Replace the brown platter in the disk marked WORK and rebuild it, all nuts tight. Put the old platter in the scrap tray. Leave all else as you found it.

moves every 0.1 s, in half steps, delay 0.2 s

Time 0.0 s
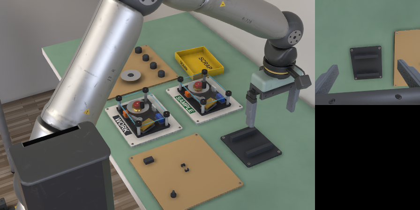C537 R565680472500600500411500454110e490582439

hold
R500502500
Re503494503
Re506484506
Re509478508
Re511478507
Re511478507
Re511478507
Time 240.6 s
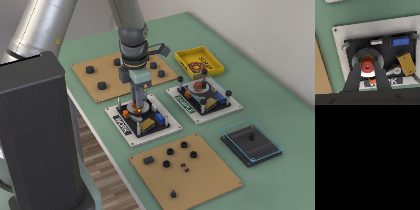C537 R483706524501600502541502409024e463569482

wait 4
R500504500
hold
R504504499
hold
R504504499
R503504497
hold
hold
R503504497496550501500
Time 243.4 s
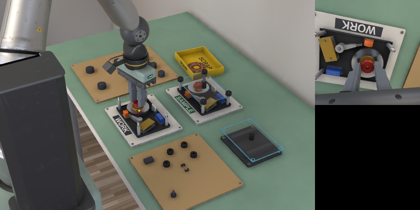C537 R483706524499600500450499587024e439572499

R503504497499620498500
R503504497497620499500e455526534
R503504497497620499500
R503504497499620498500
R503504497499620498500
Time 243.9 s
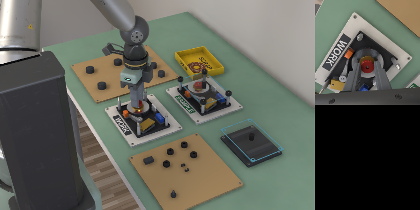C537 R483706524500600501557500582024e428578507

R503504497497620499500
R503502497497620499500
R503502497499620498500
R503502497499620498500e461540528
R503502497499612498500
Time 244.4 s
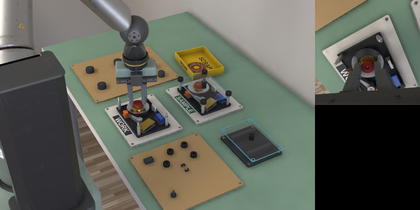C537 R483706524500600501599500484024e418585514

R503502497499570498500
hold
hold
hold
R503506497498492501510
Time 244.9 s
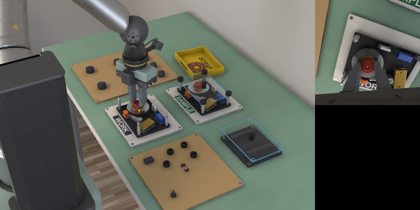C537 R483706524500600501577500437024e413590517

R503508497498476501509
R502506499500438500500
R500500500502402499500e524474484
R499500498500388500500
R498500501500386500500
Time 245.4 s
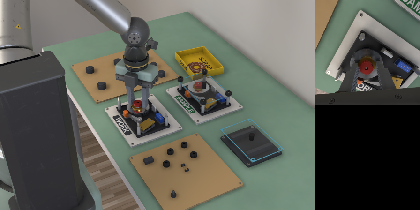C537 R483707524500600501597500477033e417587515

R500500500500384500500
R500500500500384500500
R500500500500384500500
R500500500500384500500
R500500500501384502500
